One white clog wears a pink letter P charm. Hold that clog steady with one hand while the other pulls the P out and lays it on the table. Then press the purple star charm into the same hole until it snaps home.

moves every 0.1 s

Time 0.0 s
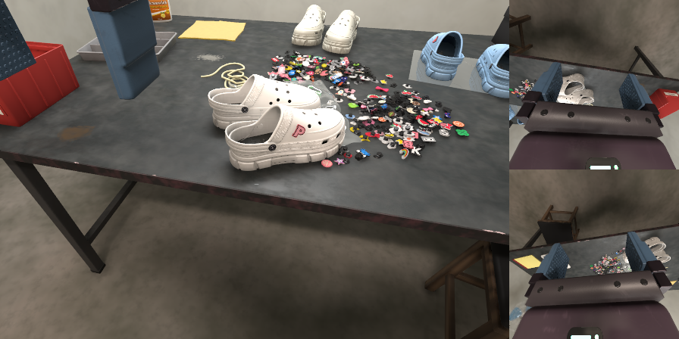C543 R559506259500600501403500524094e636488231 L466523297500600501403500524094e383501310

R500500500500500500460 L500500500500500500460
R498503503498501504460 L502504507501503500460
R494508508496503510460 L506509518501507499460
R490515515492506517460 L511517531502512498500
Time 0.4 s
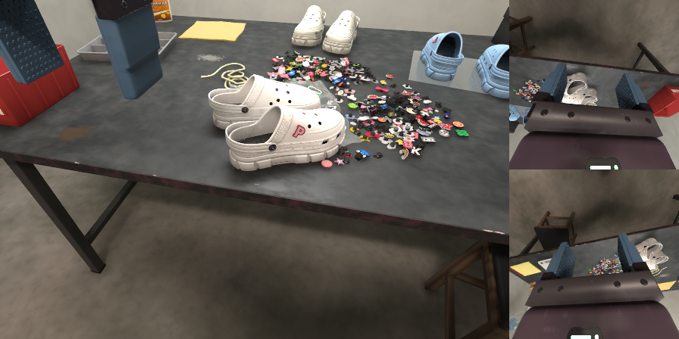C543 R557508262491600497404492526063e637490230 L467525302501600501405501531073e384503311

R486519521489508522470 L515522542504516497460
R484520523487510525500 L516525548505519497500
R484520524486512526500 L517525550505520497500
R484519524485514525500 L517526550505520497500e510519510
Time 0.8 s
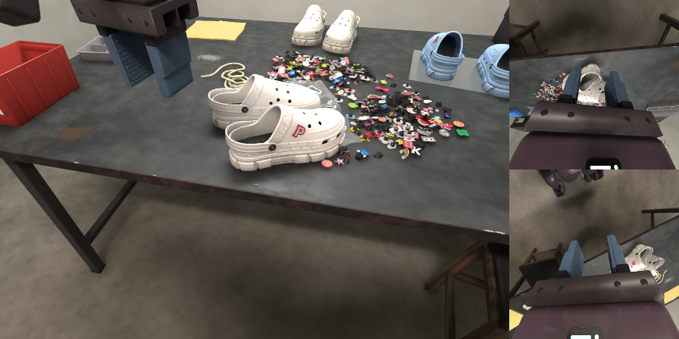C543 R552515270460590485414469541040e639496229 L473534318506600506414502552040e387512315

R485519524485515524500 L518526550505520497500e511518510
R485518524484516522500 L517526550505520497500e512518510
R486518524483517521500 L518526550505520497500
R486518524483518520500 L518526550505520497500
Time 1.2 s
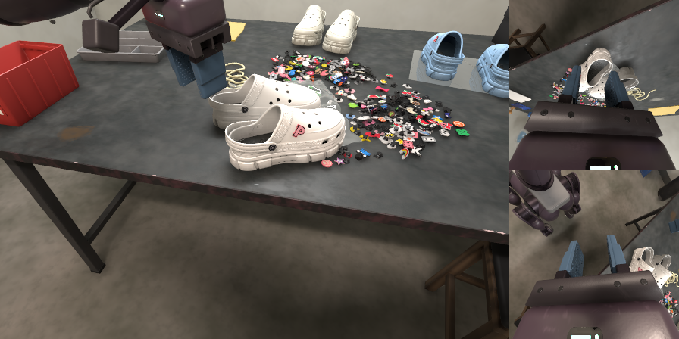C543 R546522280430568479438457566040e641502230 L481544339512599509433501574040e392519320

R487517525483519519500e502510503 L518526550505520497500
R487517525483520518500 L517525549505520496500
R487517525482521517500 L517525549505520496500
R488518526482521516500 L516523544505517497500
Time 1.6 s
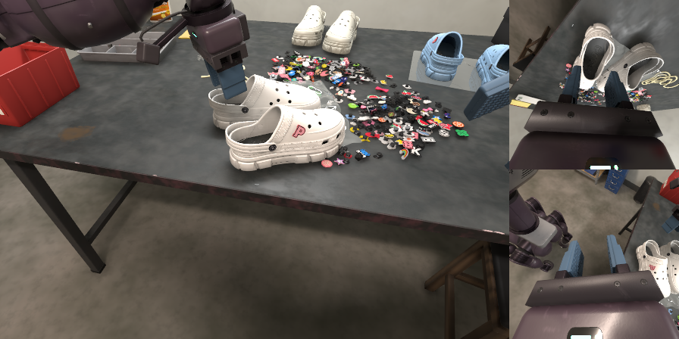C543 R541530290410543488471464589040e641507233 L489555359519598510456499590040e400528324

R489518527482522515500 L513519536504514498500
R488518526482522514500 L509512525504510498500
R488518525482523513500 L506507516503506498500
R489518527482524512500 L504504509502503499500
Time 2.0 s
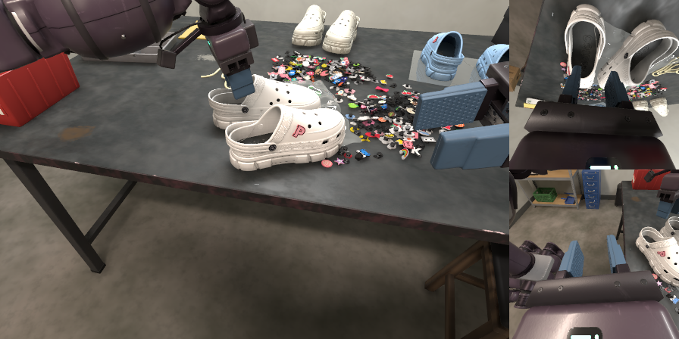C543 R536538303403521512510489599040e641514236 L493561371523597511471496596040e406532326

R490519527483524512500e499517511
R490519527483525511500e498521512 Le499496500
R491520527483525509500 L499499500500500500500
R491520528483526509500
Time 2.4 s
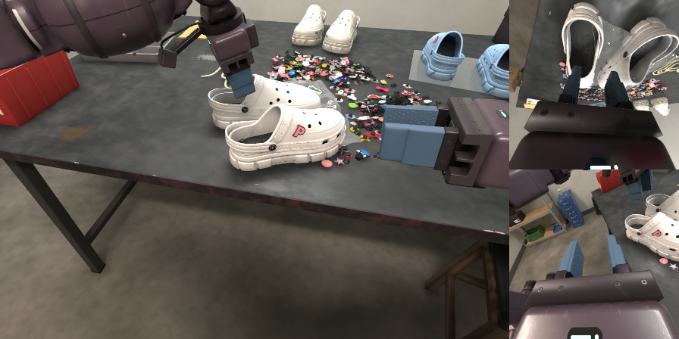C543 R532546314410513541543516589040e641522241 L493561371523597512471495596040e406531326

R491521527483526508500
R492523528484527507500
R492521528486528505500
R492521527486529504500
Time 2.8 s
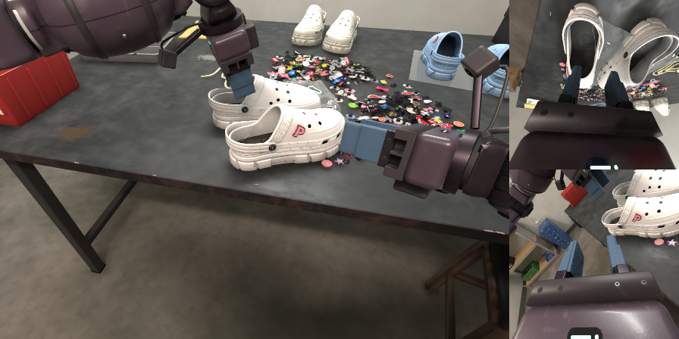C543 R529555326430517569570538561040e637543248 L493561371523597512471495596040e406531326

R492522528487529503500
R493523528488529502500
R493523528489530501500
R494520525491527500500
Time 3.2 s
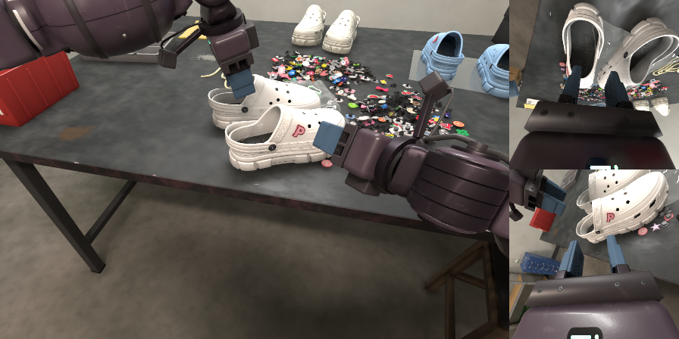C543 R527565337462529588585548521040e625561259 L493561371523597512471495596040e406531326

R494516520493522499500
R496511514495516499500
R497507508497511499500
R499504504499506500500
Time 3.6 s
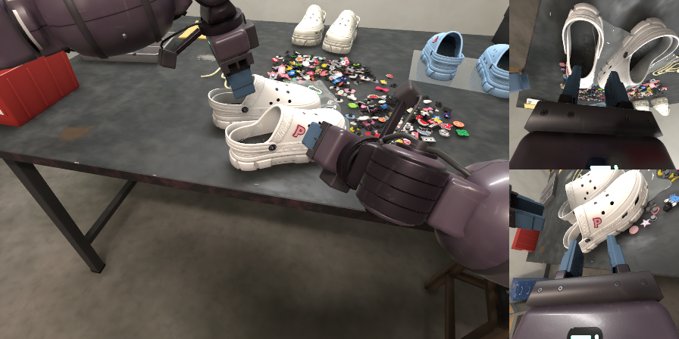C543 R525569342481536591588547500040e614568267 L493561371523597512471495596040e406531326

L501500500
hold
hold
hold
R498504507500500500489 L503510502503501498500
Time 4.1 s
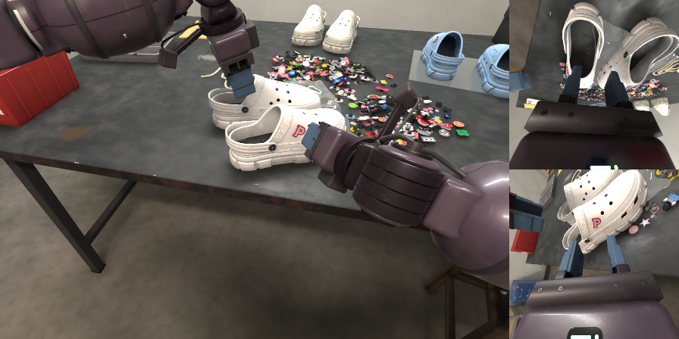C543 R525570343481535592588548499040e613569268 L493561371523597512471495596040e406531326

R497508514 L507521504506501497500
R495511518 L510533507509501495500
R496509518 L513537509511501494500
R496509517 L512535508509500496500
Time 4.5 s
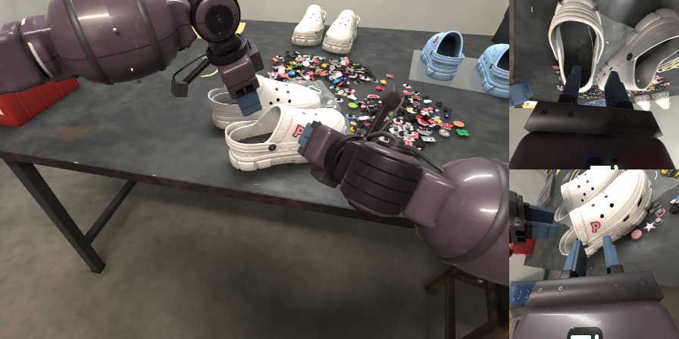C543 R524573349482536592588548499029e610570270 L497573374530593522472486595040e406538325

R496509517 L510529507505500498500
R496510517500501501500 L509524507
R496509516 L506522506
R497508513 L506518505
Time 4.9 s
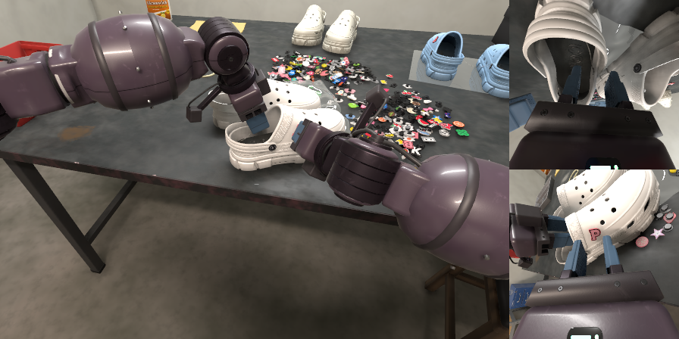C543 R523577355482535592588548499029e606572272 L501582376531591526472483594040e409544325

R499506510 L504513504e505503501
R498504507 L503508502
R498503504 L502505502
hold
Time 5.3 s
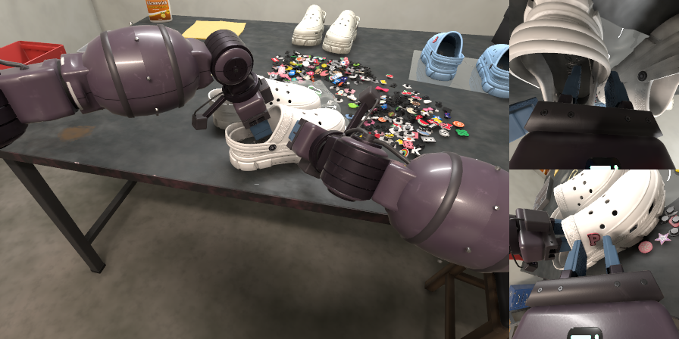C543 R522579360482535592588548499029e605573273 L503588378532591526472483594040e411546326

hold
hold
L500500500500500500460
L500500500
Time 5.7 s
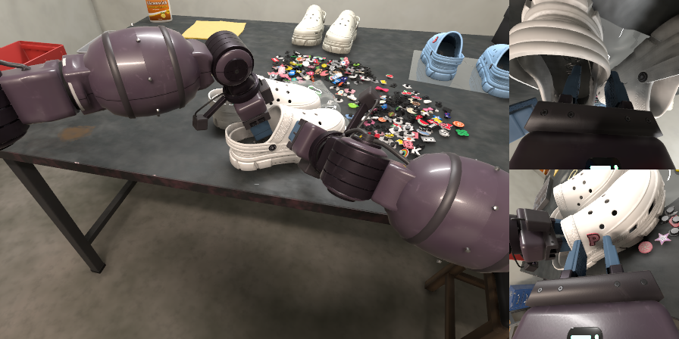C543 R522579360482535592588548499029e605573273 L503588378531591526472483594040e411546326

hold
hold
hold
hold
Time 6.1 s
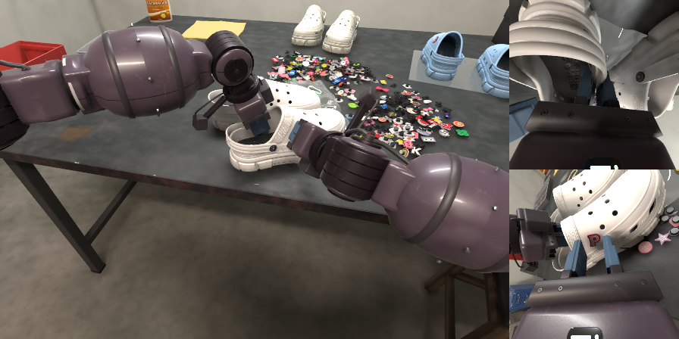C543 R522579360482535592587548498029e605573273 L503588378532591526472483595013e411546326

L500501500
hold
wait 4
R499502505500499500500
R499504509501498501500 L500501500501500500500
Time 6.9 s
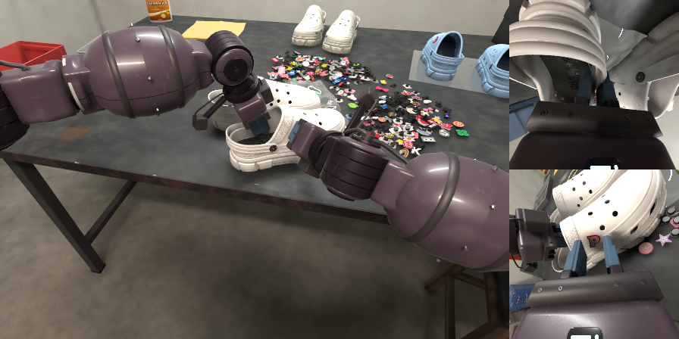C543 R522580361481535592587548499029e604573273 L503588378532591525472483595012e411546326

R498504510
R499504508
R498502507
R499502506
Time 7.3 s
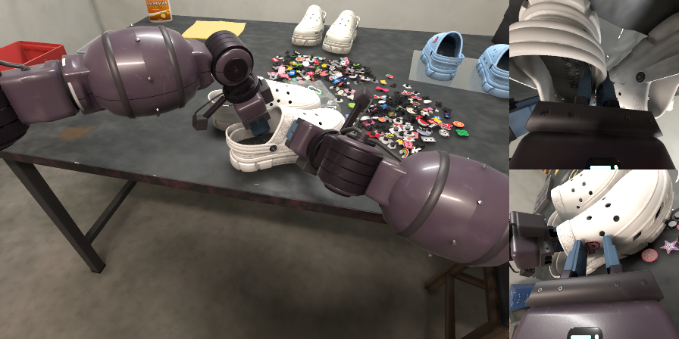C543 R521581364480534592587549500029e603573274 L503588378532591525472484595012e411546326

hold
hold
R500501501500500500471
hold
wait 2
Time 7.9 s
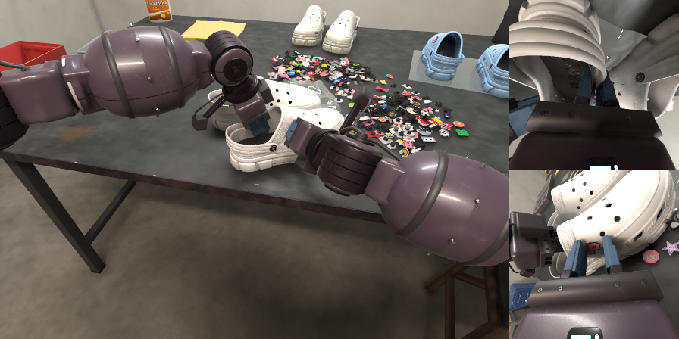C543 R521581364480534592587549501023e603573274 L503588378532591525472484595012e411546326

hold
hold
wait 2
R501500500 L500500501501500502500
R501499499 L500500502500499503500
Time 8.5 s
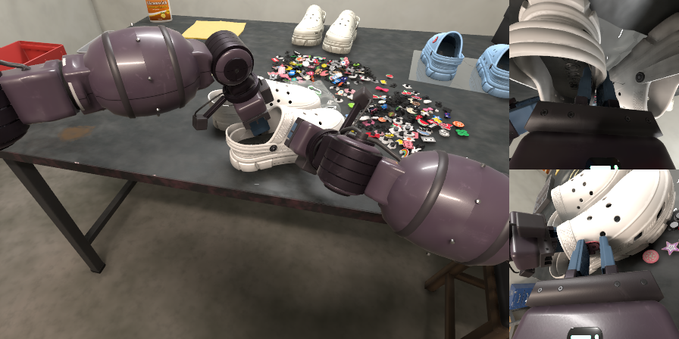C543 R521581364480534592587549501020e603573274 L503588378531592525472483595012e411546326

R501499497
R501499496 L499501503500498501500
R501498495 L498501504
R501498495 L497501505501497501500
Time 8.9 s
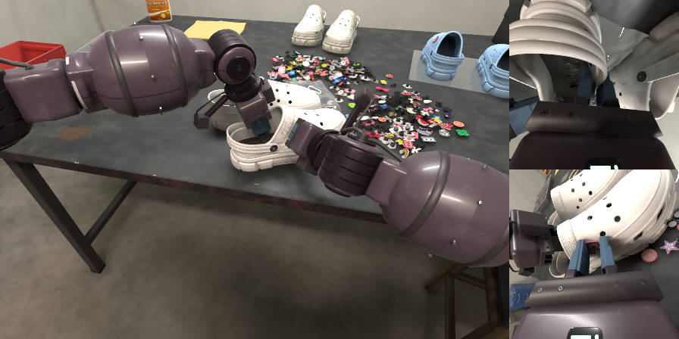C543 R521581364480534592587549500020e603573274 L503588378530592524472484595012e412546326

R501497494
R501497493 L496501505
R502497493
R502497493
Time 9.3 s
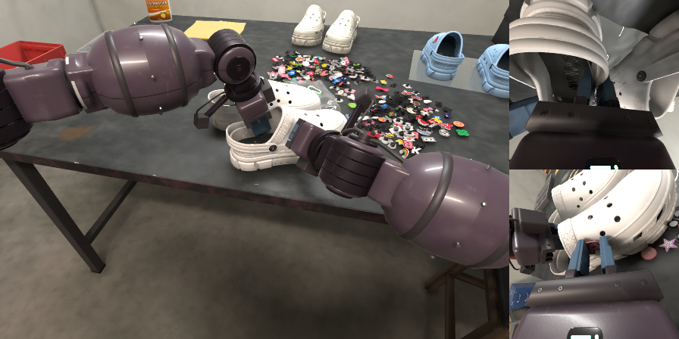C543 R521581363480534592587549501020e604573274 L503588378530592525472484595013e412545326

R502497492
R502496491 L497501504
R502496491 L498501501501498501500
R502498493 L501501498501501501500
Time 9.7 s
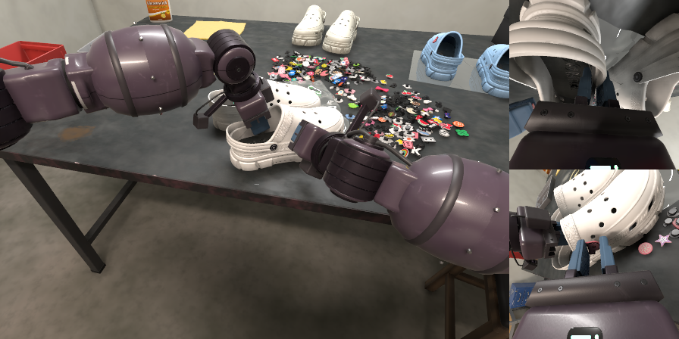C543 R522580360480534592587549501020e605573273 L502588379529592526470483594012e412545326

R502498492 L500501498500502501500
R502497492 L501501498
R502498495 L500501498
hold
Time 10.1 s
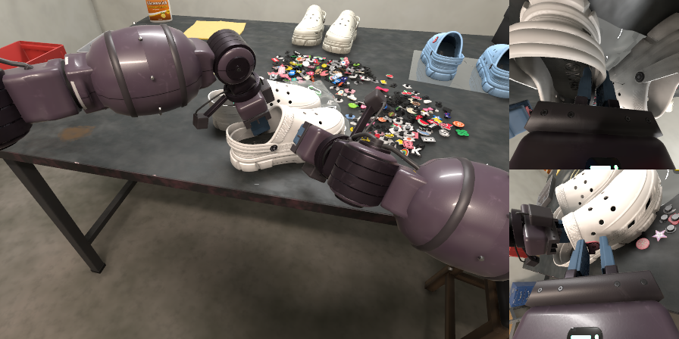C543 R523579357480534592587549501020e607573271 L503588378530592525472483594012e412545326

hold
hold
R504501498495503501500
R509503494489508503500 L500501500
R515504491484512505500
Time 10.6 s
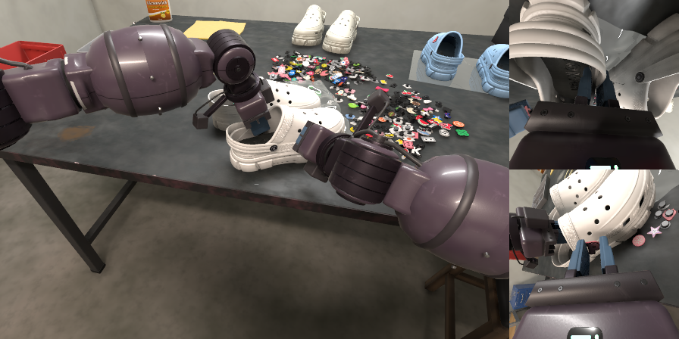C543 R525579356484540590586551493020e607572272 L503588378530592525472484594012e412545326

R518506489480515506500
R520507488478517506500
R519508488477517506500
R519509490477517506500
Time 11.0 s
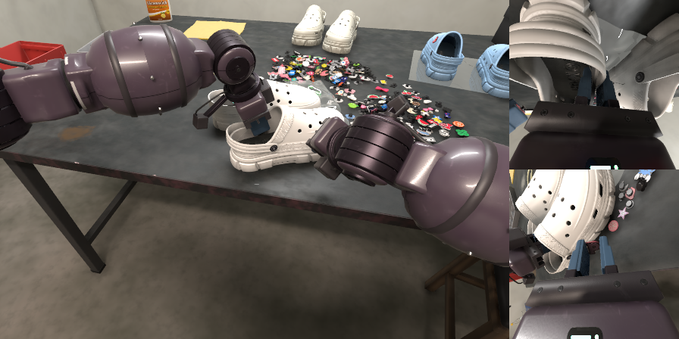C543 R532582351497564577575552459020e607571273 L503588378530592525472484594012e412546326

R518509492477517506500
R516509494477517507500
R514510495477517507500
R513511496477517506500
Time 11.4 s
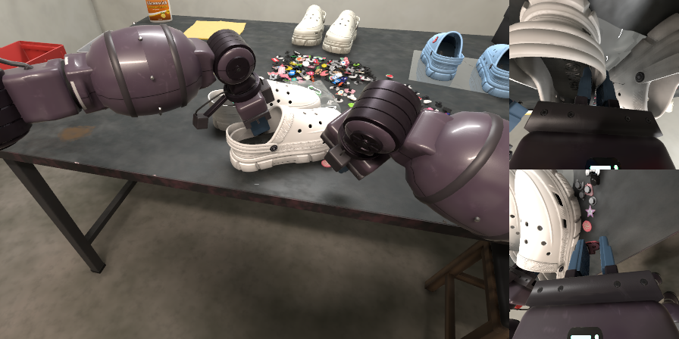C543 R539586348505586552557540428020e604571275 L503588378530592525472484594012e412545326

R513512497477517506500
R512512499477517507500
R511512499477517507500e493494509
R509512499478516506500e498485510
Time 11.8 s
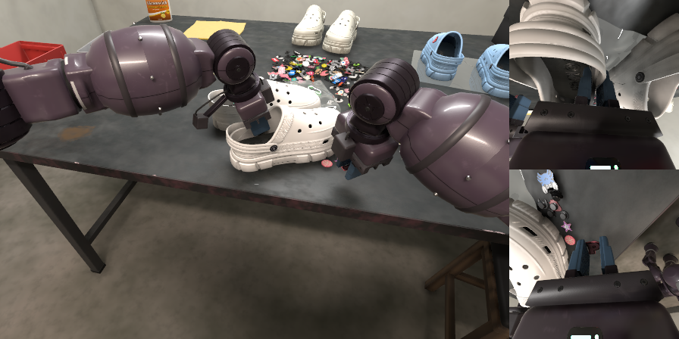C543 R544591347504598520534517407020e600571278 L503588378530592525472484595012e412545326

R509511499480515505500e502481510
R507514499487510504500e504485506
R504516500e506490502
R502514501e504495499
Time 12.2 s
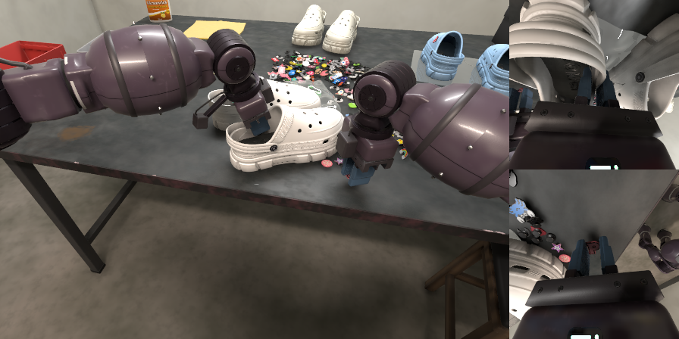C543 R546597346500600500519500402020e602565280 L503588378530592525472484595012e411545326

R500509501500500500510
R500505500500500500506
hold
hold
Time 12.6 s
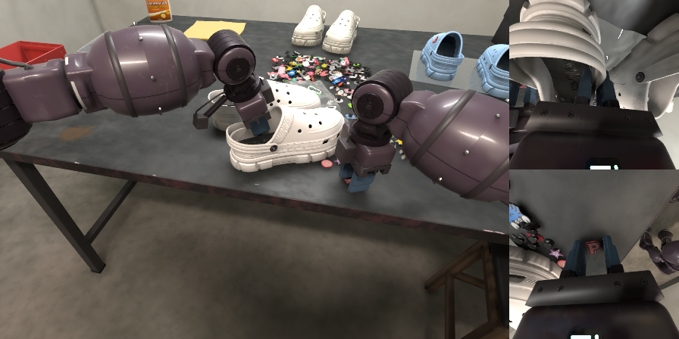C543 R547599347500600500519500402030e602565280 L503588378530592525472484595012e412546326

hold
hold
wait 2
R499493503 L495501501
R498486508 L491501503
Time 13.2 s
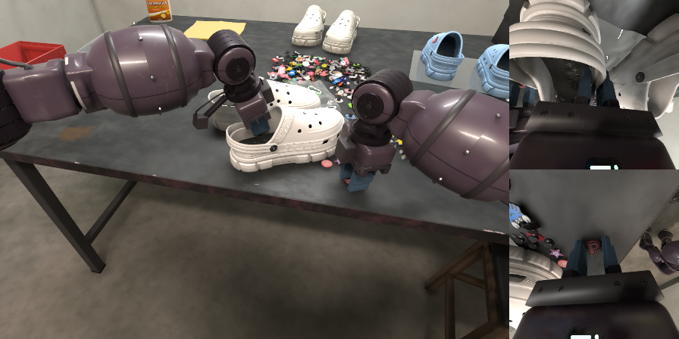C543 R546599347500600500519500402026e602565280 L502588378530592525472484595012e411545326

R496487518 L488501504
R494496526 L488501504
R494501531 L488501503
R494501530 L489501503
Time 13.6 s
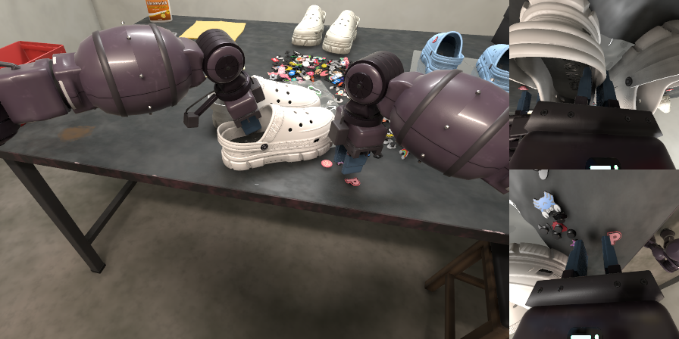C543 R545596356499600500519500402026e595561286 L498588379530592524472484595012e408545325

R496502522 L493501503
R498504511 L497501502
R499504504
R500503501
